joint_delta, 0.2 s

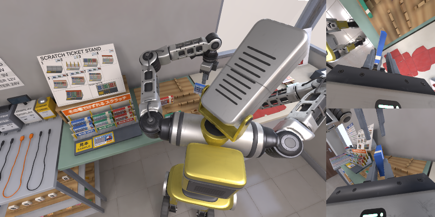R joints -65 141 30 122 87 46 -1, 407 -18 234, 30 96 0, 96 -30 0, 17. L joints 108 18 -84 89 107 -102 -34, 423 30 307, 0 0 -100, 96 -29 0, 32. Torso joints 455. Base. Camera -286 97 852, 64 16 -75, 20 -98 -3

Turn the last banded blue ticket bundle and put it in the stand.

R497501500499500502499483 L484509488520489521505497 T501
